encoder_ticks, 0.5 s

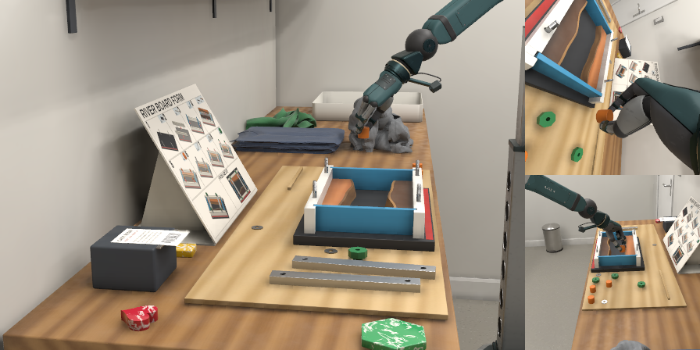R joints 61 19 106 10 -40, 337 -531 162, -23 -40 -89, 86 -50 1, 10, tips 15 29 124, 15 64 126, 6 44 63. Torso joints 595. Base. Camera 2110 -440 462, -96 -18 -23, -18 98 -1
2747,2267,3250,2163,1589,10,15,29,124,15,64,126,6,44,63,595,0,0,2048

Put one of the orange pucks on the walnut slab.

2696,2306,3201,2173,1591,0,16,39,122,16,53,123,6,44,63,595,0,0,2048
